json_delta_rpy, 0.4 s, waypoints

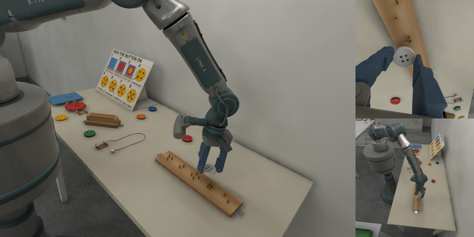R 391 -513 75, -7 8 -99, -65 75 11, 48. Base. Camera -160 -710 552, 77 44 -46, 53 -84 9

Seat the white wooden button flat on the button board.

{"arm": {"position": {"x": -5.7, "y": -5.9, "z": -4.0}, "rotation": {"roll": -0.2, "pitch": 0.1, "yaw": 0.0}, "grip": 0.43}, "base": {"forward": -0.2, "left": -1.0, "turn_left": 0.0}}
